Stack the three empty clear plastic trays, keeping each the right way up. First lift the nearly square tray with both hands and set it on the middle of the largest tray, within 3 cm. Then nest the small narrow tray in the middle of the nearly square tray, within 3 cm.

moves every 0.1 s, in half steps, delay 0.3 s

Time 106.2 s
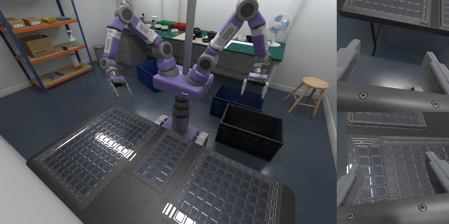C540 R439638446547558434446459426094e439544523 L619627433466562429413508549094e597528479

hold
Re493504509
Re485508522
Re478512531
Re478514533
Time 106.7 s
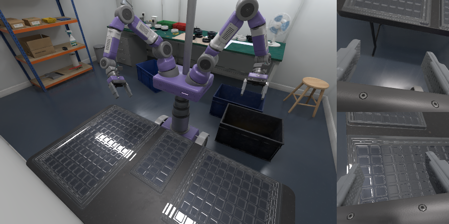C540 R439638446547558434446459426094e439544523 L619627433466562429413508549094e597528479

Re478516533
Re478518531
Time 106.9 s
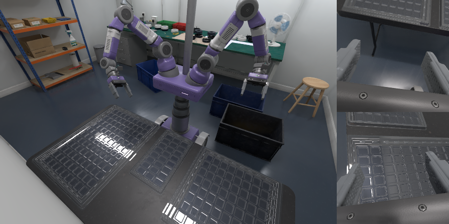C540 R439638446547558434446459426094e436546527 L619627433466562429413508549094e597528479

Re478518531
Re480520531
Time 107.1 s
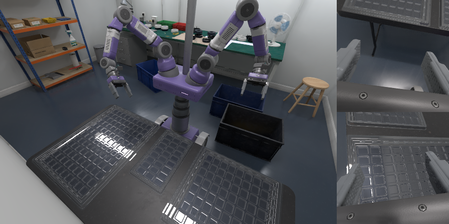C540 R439638446547558434446459426094e433548530 L619627433466562429413508549094e597528479

Re480522531
Re480524531
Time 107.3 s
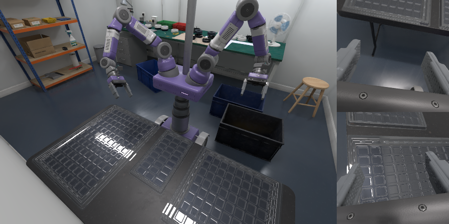C540 R439638446547558434446459426094e431550534 L619627433466562429413508549094e597528479

Re482524529
Re482526529
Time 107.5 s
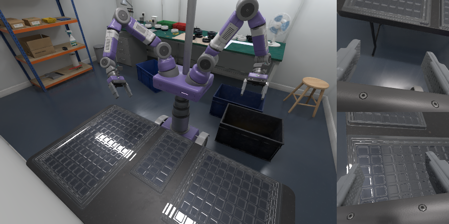C540 R439638446547558434446459426094e429552537 L619627433466562429413508549094e597528479

Re481528527
Re483528526
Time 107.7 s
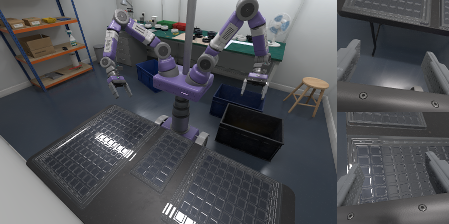C540 R439638446547558434446459426094e427555540 L619627433466562429413508549094e597528479

Re483530524
Re483530524
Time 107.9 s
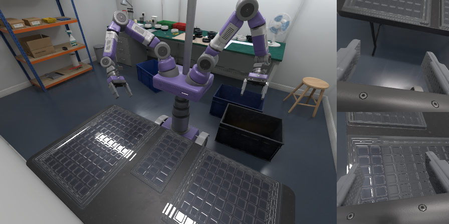C540 R439638446547558434446459426094e425558543 L619627433466562429413508549094e597528479

Re485530522
Re487532522
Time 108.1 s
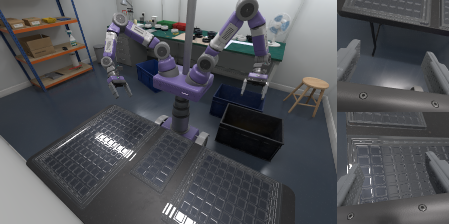C540 R439638446547558434446459426094e423561546 L619627433466562429413508549094e597528479

R500500500500500500460e487534522 L500500500500500500460
R509500493500504498460e491522511 L501500494502502500460
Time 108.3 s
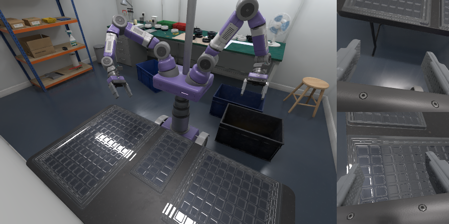C540 R439638446547558434446459426094e421564548 L619627433466562429413508549094e597528479

R520500483500508498460e497504494 L504502485504506501460
R540498468499516496500e500494482 L508508469506512503500
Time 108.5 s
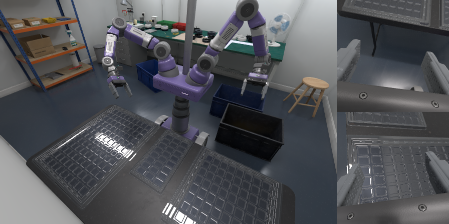C540 R439638446547558434446459426094e420568551 L619627433466562429413508549094e597528479

R560498454499524492471 L512510454510518503460
R573500442501530490500 L513510444512522502500
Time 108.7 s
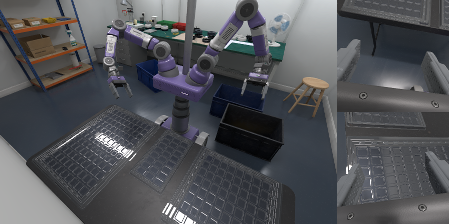C540 R441638445546558432444459428079e419569550 L619627432464563431414507551090e598529478

R578500437501532490500 L510510434512522502500
R582498435499534490500 L508510426510520501500
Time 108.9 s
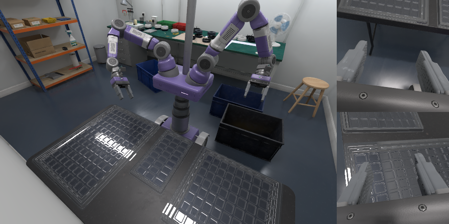C540 R445637441542557429439460432057e419568549 L620628428461565435416504555068e599529477

R580500437498534488500 L508510422508520499500
R578500437501534490500e519500399 L503510419506518499500
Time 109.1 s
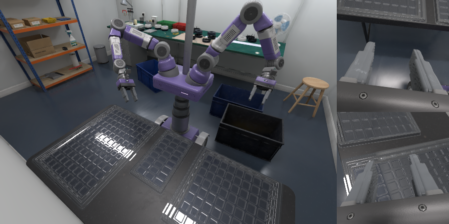C540 R456637433534555424427464441050e420566539 L622629420453568443423500564054e604533472

R578498435501534490500e532502387 L501510415506514497500
R580498437499534490500e537512384 L498510409504510497500
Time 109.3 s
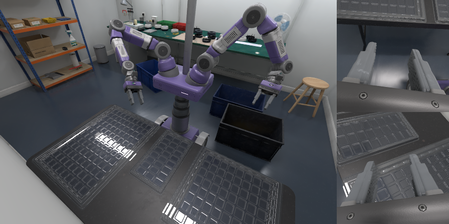C540 R463637427528553420421466449050e420566535 L623630413450569448427498568050e605535470

R578500437499534490500 L496508406500508498500
R578498437499534490500 L491508404498506498500
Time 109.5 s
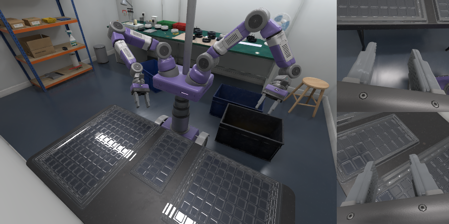C540 R474637419518553417412471462050e424567517 L623631402447571454432496573050e609541463

R581498439499534490500 L491510404498504498500
R581500439499534490500 L491510404496500499500
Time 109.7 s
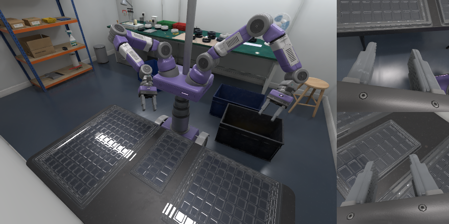C540 R483637412510552415407474474050e429569504 L623632391446572456435497576050e611545458

R581500439499534490500 L491508402492498499500
R581498439500534488500 L491508402492494499500
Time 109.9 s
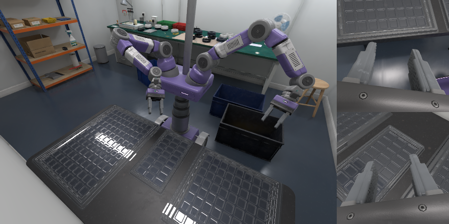C540 R492637405501551414403478486050e436573492 L622633381445572457436497577050e613550453

R581498441500534488500 L491508404492492501500
R581500441499534490500 L494506408490488503500
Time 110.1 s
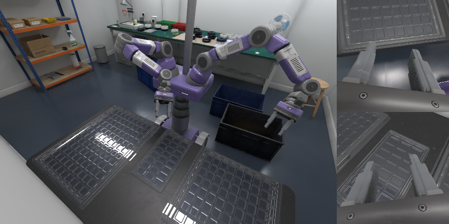C540 R501638398491551415402482499050e446576481 L621634370446571455436499577050e613556448

R581500441499532490500 L498506411491486505500
R581500441499532490500 L505506415491482507500
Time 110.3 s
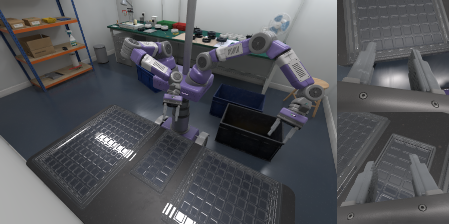C540 R508637393485552416401486509050e452578476 L620635362446570453434501575050e613558445

R581500441499534490500 L508508420489480508500
R574500448499530490500 L511506432491480509500
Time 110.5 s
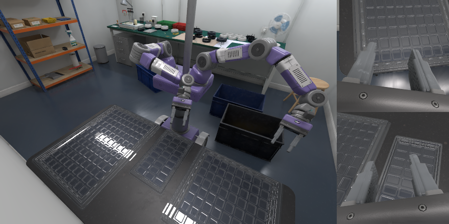C540 R517638387476553418403489521050e465581469 L619636352448567448431502572050e613564441

R565498455499524492500 L515504446493480509500
R553498461499522492500 L514502454493482507500
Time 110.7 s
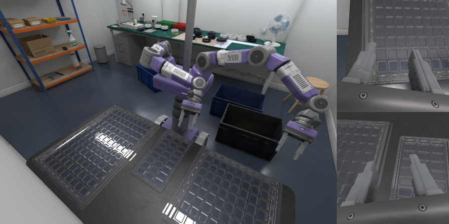C540 R528638379466554423407494537050e487587463 L620637340450563441425503566050e613574435

R540498468499516494500 L510502466495486507500
R525498479497510496500 L507504479497490504500
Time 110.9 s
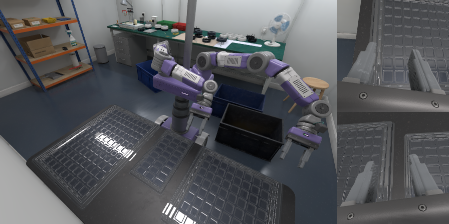C540 R536638374460555427411497546050e501591462 L622637334452560436420501560050e613579433

R511496489 L505500489
hold
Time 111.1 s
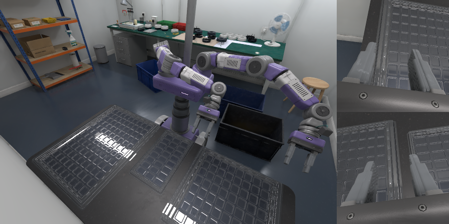C540 R540638371456557430415499552050e513595464 L623638330454557432417500556050e612583432

hold
hold
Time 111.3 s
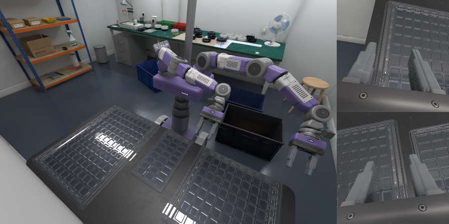C540 R542638370455556430416500554050e518597465 L624638329456556430416500554050e612584431

R500500498
hold
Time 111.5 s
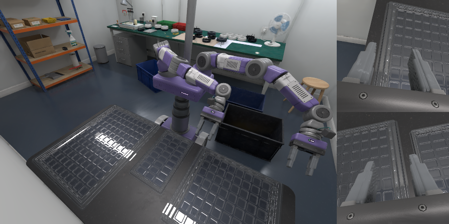C540 R542638369456556430416500554050e517596465 L624638329456556430416500554050e612584431

R500506500 L500506500
R500516500e500518500 L500516500e502516502
R500528500e500532500 L500528500e502530502
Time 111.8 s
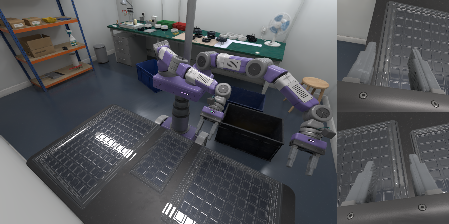C540 R542638369456556430416500554050e517597465 L624638329456556430416500554050e612584431

R500540500e500542500 L500542500e500542500
R500546498e500546500 L500548500e500546500
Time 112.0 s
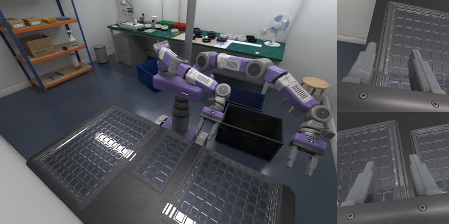C540 R542639369456556430416500554050e517597465 L624638329456556430416501554050e612584431

R500556500e502552500 L500556500e502552498
R500550500e502548500 L500552500e502548500
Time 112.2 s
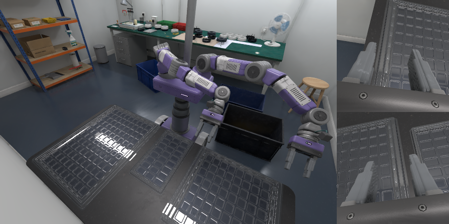C540 R542643369456556430416500554050e517600465 L624642329456556430416500554050e613588431

R500546500e500544500 L500546500e500546500
R500542500e500542500 L500540500e500542500
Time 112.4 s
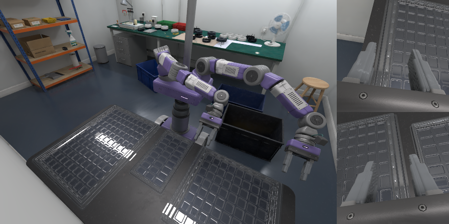C540 R542650369456556430416500554050e518609465 L624650329455557431416500554050e613596431

R500542500e500544500 L500542500e500544500
R500544500e500544500 L502544500e500544500
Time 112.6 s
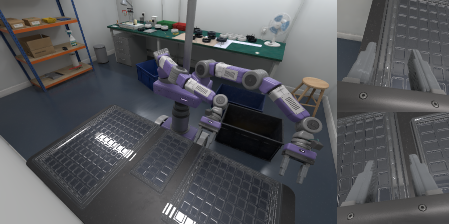C540 R542655369456556430416500554050e518613465 L624655329455556431416500554050e613601431

R498542500e500542500 L500542500e500542500
R500542500e500544500 L500542500e500544500
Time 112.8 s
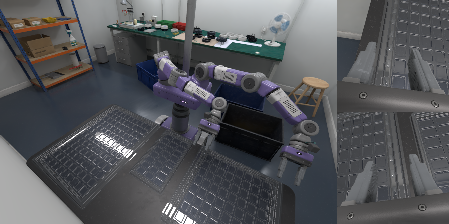C540 R542660369456556430416500554050e518618465 L623660329455556430416500554050e613606431

R500544500e502544500 L500542500e500544500
R500540500e500542500 L500540500e500542500
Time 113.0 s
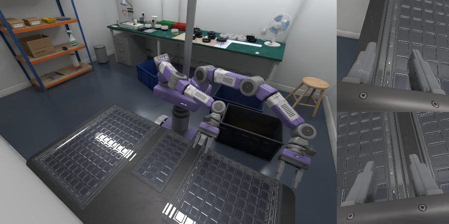C540 R542665369456556430416500554050e517623465 L624665329456556430416500554050e613610431

R500530500e500538500 L500530500e498536500
R500518500e500524500 L500518500e498522500
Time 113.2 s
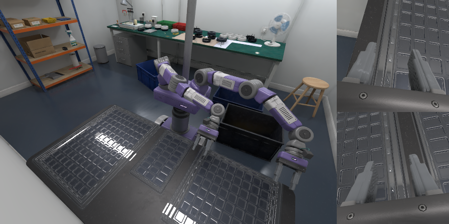C540 R542670369456556430416500554050e517628465 L624670329456556430416500554050e613615431

hold
hold
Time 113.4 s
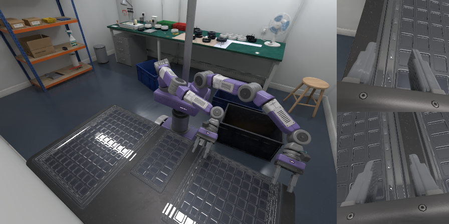C540 R542673369456556430416500554050e517632465 L624673329456556430416500554050e613620431

hold
hold
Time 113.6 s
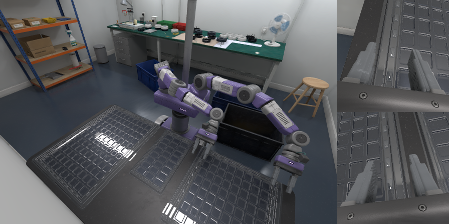C540 R542674369456556430416500554050e517633465 L624674329456556430416500554050e613621431

hold
R497510492500500500497 L497512490500500502497
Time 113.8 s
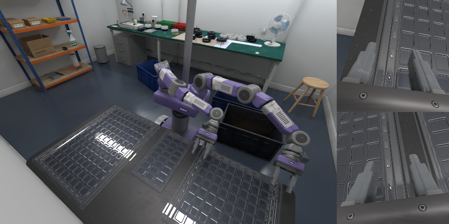C540 R542674369456556430416500554050e517633465 L624674329456556430416500554050e613620431

R494522483 L495524480
R496536482 L496538482
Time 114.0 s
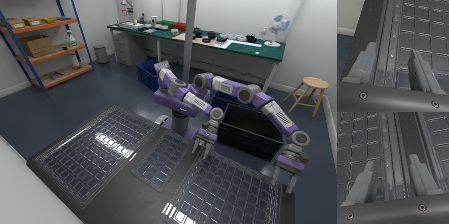C540 R542674369456556430416500554050e517633465 L624674329456556430416500554050e613620431

R499542490 L499542490500498500500
R499536496500502500500 L499536496
